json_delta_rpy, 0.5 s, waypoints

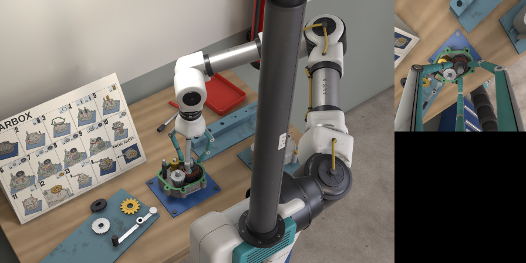R 441 -130 114, 0 0 -100, -94 -35 0, 45, tips 0 -29 199, 25 14 199, -25 15 199. Base. Camera -408 406 1342, 56 -37 -74, -54 -84 1

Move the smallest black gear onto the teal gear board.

{"arm": {"position": {"x": 0.0, "y": 0.0, "z": -15.8}, "rotation": {"roll": 0.0, "pitch": -0.1, "yaw": 0.1}, "grip": 0.12, "thumb": {"thumb_x": 0.0, "thumb_y": 6.1, "thumb_z": 0.0}, "index": {"index_x": -6.0, "index_y": -2.9, "index_z": -0.3}, "middle": {"middle_x": 8.3, "middle_y": -5.0, "middle_z": -0.4}}}
